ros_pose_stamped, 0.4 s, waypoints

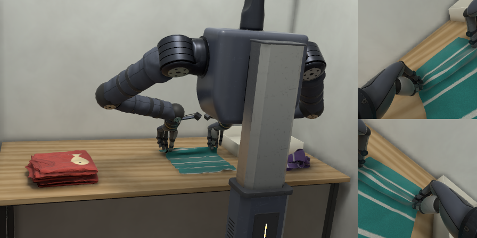R 532 -124 37, 7 5 -100, 100 3 8, 0, tips 14 40 126, 21 53 126, 4 52 126, -13 47 121, -28 49 110. L 532 68 38, 8 -5 -100, -100 4 -8, 0, tips 16 -39 125, 22 -51 126, 3 -50 125, -13 -48 121, -28 -48 110. Base. Camera -1134 630 610, 91 -32 -24, -32 -95 7
right_pose: {position: {x: 0.5317, y: -0.1244, z: 0.0374}, orientation: {x: 0.696, y: 0.717, z: 0.044, w: 0.010}}
right_gripper: {position: 0.0000}
right_thumb: {thumb_x: 0.0143, thumb_y: 0.0396, thumb_z: 0.1256}
right_index: {index_x: 0.0206, index_y: 0.0528, index_z: 0.1263}
right_middle: {middle_x: 0.0036, middle_y: 0.0516, middle_z: 0.1256}
right_ring: {ring_x: -0.0128, ring_y: 0.0470, ring_z: 0.1214}
right_little: {little_x: -0.0280, little_y: 0.0488, little_z: 0.1096}
left_pose: {position: {x: 0.5319, y: 0.0685, z: 0.0379}, orientation: {x: -0.693, y: 0.720, z: -0.044, w: 0.011}}
left_gripper: {position: 0.0000}
left_thumb: {thumb_x: 0.0157, thumb_y: -0.0387, thumb_z: 0.1254}
left_index: {index_x: 0.0222, index_y: -0.0514, index_z: 0.1260}
left_middle: {middle_x: 0.0035, middle_y: -0.0502, middle_z: 0.1249}
left_ring: {ring_x: -0.0129, ring_y: -0.0475, ring_z: 0.1214}
left_little: {little_x: -0.0280, little_y: -0.0485, little_z: 0.1095}
base: {forward: 0.0000, left: 0.0000, turn_left: 0.000}

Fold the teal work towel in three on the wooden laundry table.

right_pose: {position: {x: 0.5014, y: -0.1241, z: 0.0665}, orientation: {x: 0.692, y: 0.715, z: 0.089, w: 0.050}}
right_thumb: {thumb_x: 0.0161, thumb_y: 0.0567, thumb_z: 0.1196}
right_index: {index_x: 0.0198, index_y: 0.0419, index_z: 0.1226}
right_middle: {middle_x: 0.0041, middle_y: 0.0474, middle_z: 0.1235}
right_ring: {ring_x: -0.0127, ring_y: 0.0472, ring_z: 0.1211}
right_little: {little_x: -0.0278, little_y: 0.0492, little_z: 0.1096}
left_pose: {position: {x: 0.5005, y: 0.0683, z: 0.0674}, orientation: {x: -0.689, y: 0.717, z: -0.089, w: 0.052}}
left_thumb: {thumb_x: 0.0167, thumb_y: -0.0557, thumb_z: 0.1194}
left_index: {index_x: 0.0203, index_y: -0.0405, index_z: 0.1217}
left_middle: {middle_x: 0.0039, middle_y: -0.0475, middle_z: 0.1239}
left_ring: {ring_x: -0.0129, ring_y: -0.0479, ring_z: 0.1217}
left_little: {little_x: -0.0279, little_y: -0.0485, little_z: 0.1095}
base: {forward: -0.0001, left: 0.0000, turn_left: 0.000}
